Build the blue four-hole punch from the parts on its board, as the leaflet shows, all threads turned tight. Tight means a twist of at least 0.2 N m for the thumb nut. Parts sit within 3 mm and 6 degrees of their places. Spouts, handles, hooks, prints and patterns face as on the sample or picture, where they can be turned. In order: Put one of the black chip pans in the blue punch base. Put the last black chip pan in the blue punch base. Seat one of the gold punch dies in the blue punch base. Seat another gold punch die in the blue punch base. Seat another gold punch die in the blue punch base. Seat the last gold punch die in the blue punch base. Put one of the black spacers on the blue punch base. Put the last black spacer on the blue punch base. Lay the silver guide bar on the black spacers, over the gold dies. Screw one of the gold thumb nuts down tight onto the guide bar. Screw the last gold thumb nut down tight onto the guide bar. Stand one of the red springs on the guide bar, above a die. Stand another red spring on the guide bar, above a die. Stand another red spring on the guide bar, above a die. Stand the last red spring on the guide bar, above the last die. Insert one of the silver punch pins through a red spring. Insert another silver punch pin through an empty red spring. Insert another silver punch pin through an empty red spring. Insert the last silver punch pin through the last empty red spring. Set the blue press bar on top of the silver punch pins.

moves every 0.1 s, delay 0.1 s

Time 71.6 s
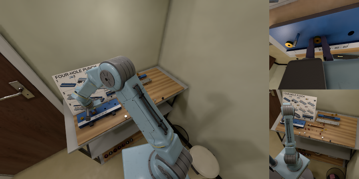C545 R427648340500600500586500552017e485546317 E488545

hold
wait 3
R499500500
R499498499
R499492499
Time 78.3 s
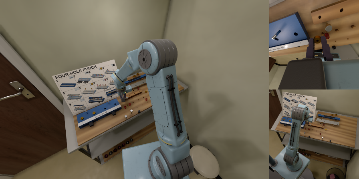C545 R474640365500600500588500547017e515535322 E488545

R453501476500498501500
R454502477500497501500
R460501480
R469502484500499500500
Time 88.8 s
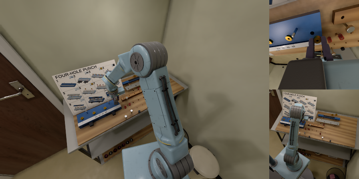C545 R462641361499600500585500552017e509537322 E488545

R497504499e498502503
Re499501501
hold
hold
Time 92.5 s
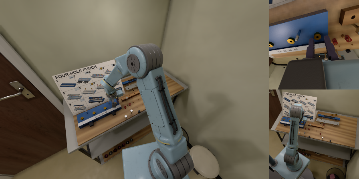C545 R462644360500600500586500552026e507538323 E488545

R547492510
R551498510
R552501510
R553501510
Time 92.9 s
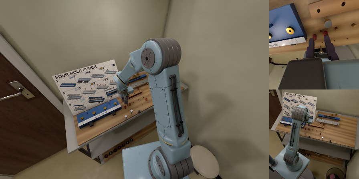C545 R482641364500600500586500551026e518533321 E488545

R553501511
R554501511
R553501511
R553501511
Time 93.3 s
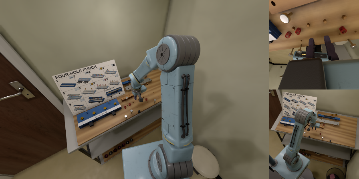C545 R506642369500600500586500551026e530531321 E488545

R553501510
R554501510
R553501511
R552501511
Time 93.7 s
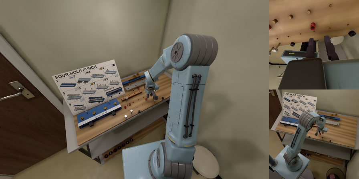C545 R529642373500600500586500551026e542531321 E488545

R552501510
R551502510
R541506508
R530510506
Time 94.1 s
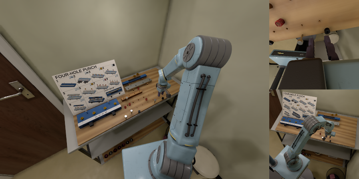C545 R551643377500600500586500551026e553533322 E488545

R516512503
R506511502
hold
R500502500
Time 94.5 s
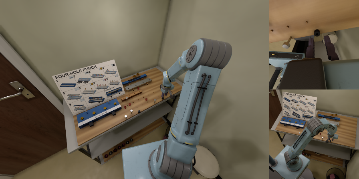C545 R557648379500600500586500551026e557536325 E488545

hold
hold
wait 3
R499506500
R499512499e505506507
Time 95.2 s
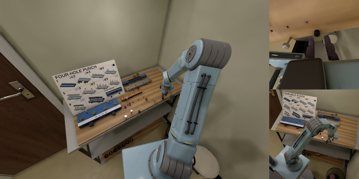C545 R557648379500600500586500551026e557536326 E488545

R499516499
R500515500
R500510500
R500505500
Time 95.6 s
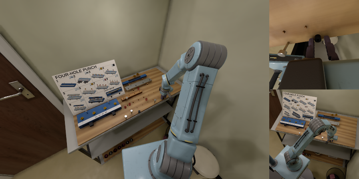C545 R557654378500600500586500551026e559539329 E488545

hold
hold
R500500500500500500474
hold
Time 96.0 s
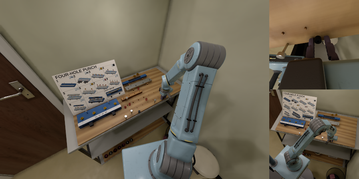C545 R557655378500600500586500551025e559540330 E488545

hold
hold
hold
hold
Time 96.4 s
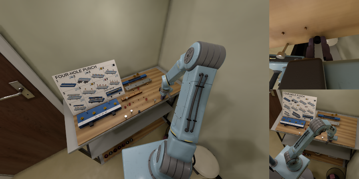C545 R557655379500600500586500552017e559540330 E488545

hold
hold
R500493500
R499484500
R494473498
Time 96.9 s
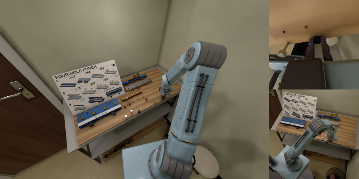C545 R557653378500600500586500551017e559539329 E488545

R485467496
R470474491
R456487488
R450495487
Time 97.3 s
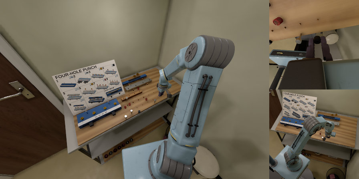C545 R547642376500600500586500551017e554532321 E488545

R450497486
R451497487
R450497486
R450497486
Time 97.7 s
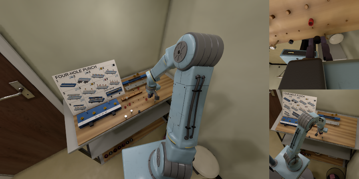C545 R526640370500600500586500551017e543530318 E488545

R450497486
R450497487
R449497487
R450497486
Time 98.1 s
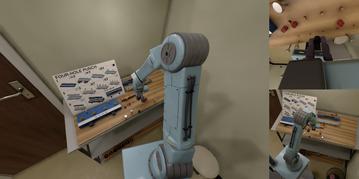C545 R504639364500600500586500551017e532529316 E488545

R450498486
R450497486
R450497486
R450497486
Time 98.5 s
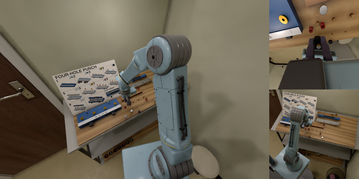C545 R479637357500600500586500551017e519530316 E488545

R450498487e478508503
R451498487
R451497486
R450497486
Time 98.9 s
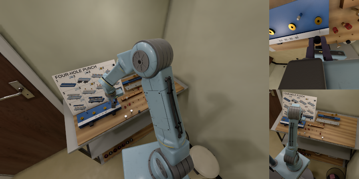C545 R460636352500600500586500552017e511533316 E488545

R451498486
R451498487
R450497486
R451497486
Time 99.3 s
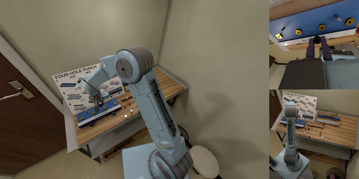C545 R438635346500600500586500552017e499537316 E488545

R454498487
R461498490
R469499492500500500500
R480501495
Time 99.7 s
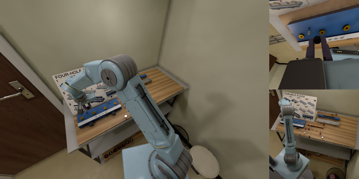C545 R417634341500600500586500552017e484545315 E488545

R489503497
R497502499
hold
hold
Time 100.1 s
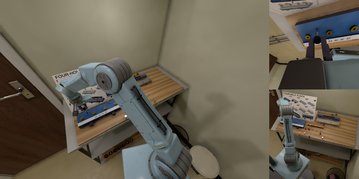C545 R415635340500600500586500552017e482547315 E488545

R500500500
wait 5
R500505500498500502500
R500509500497500504500
R500509501
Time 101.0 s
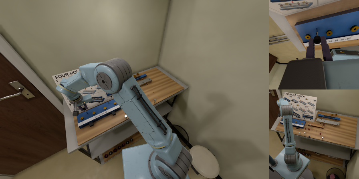C545 R415636340498600498586503552017e483547317 E488545

R500507500499500502500
R500506500
R501506501
R501506500
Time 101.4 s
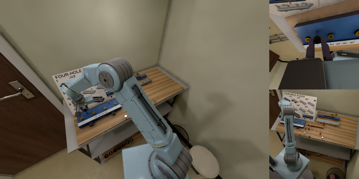C545 R415639340495600497586506551017e483548318 E488545

R501506500
R501505501
R501506501
hold
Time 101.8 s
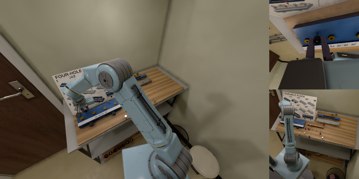C545 R415641340495600497585506552017e483549318 E488545

hold
hold
R500504500502500498500
R500508500503500496500
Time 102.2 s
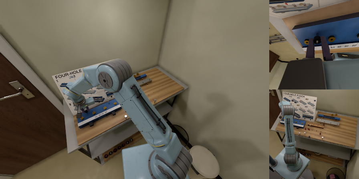C545 R415642340496600497586505552017e481549318 E488545

R500512500
R500512500501500498500
R500509500
R500505500
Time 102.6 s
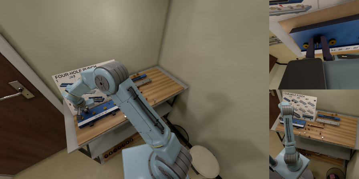C545 R415646340500600500586501552017e479551317 E488545

R500502500
hold
hold
R500501500500500500510
R500501500500500500507
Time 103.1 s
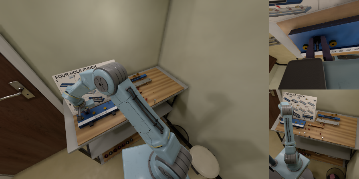C545 R415647340500600500586500552017e478552318 E488545

hold
R500501500
hold
hold
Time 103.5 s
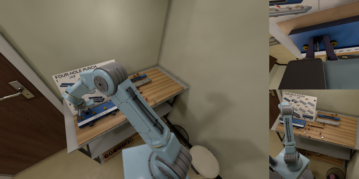C545 R415648340500600500586500552024e478552318 E488545

hold
R499499500
R499497499
R499492499
R500483499
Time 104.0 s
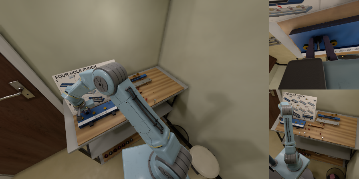C545 R414647340500600500586500552024e478552317 E488545

R500469500
R502457501e515484495
R511455501
R524462502499500500500
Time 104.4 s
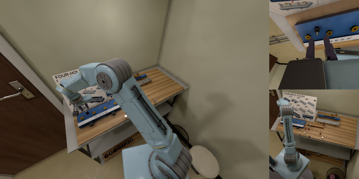C545 R417630340500600500586500552024e485544314 E488545

R538481502
R548499504499500499500
R552509504498500498500
R553511504
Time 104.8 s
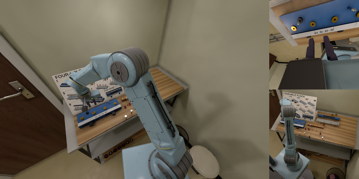C545 R436627341501600498586500552024e498535312 E488545

R553511504499500499500
R553511504499500499500
R552511504498500499500
R552511504
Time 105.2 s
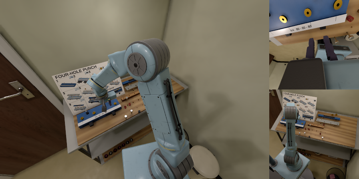C545 R456631342502600497586500552024e508531311 E488545

R552511504499500499500
R552511504499500499500
R553511504499500499500
R552511504499500499500
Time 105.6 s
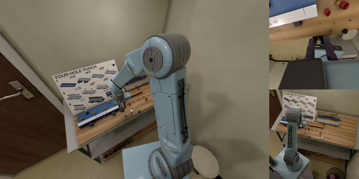C545 R479636344503600495586500551024e518527309 E488545

R551511504499500499500
R549511504499500499500
R541514503499500499500
R528516502
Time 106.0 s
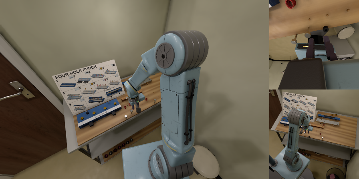C545 R503642346504600493586501551024e528526310 E488545

R515515501
R506511500500500499500
R501507500
hold
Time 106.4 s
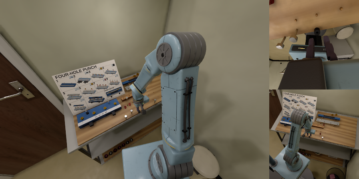C545 R507648346505600493586500552024e528528314 E488545

hold
hold
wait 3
R499506500
R499512501
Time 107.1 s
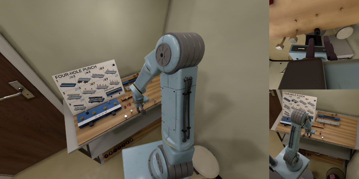C545 R507648346505600493586500552024e528528315 E488545

R500516501
R501515500
R500511500
R500505500
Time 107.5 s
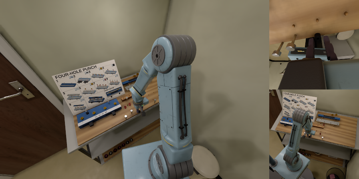C545 R507653346505600493586500552024e526531319 E488545

hold
hold
R500500500500500500476
hold
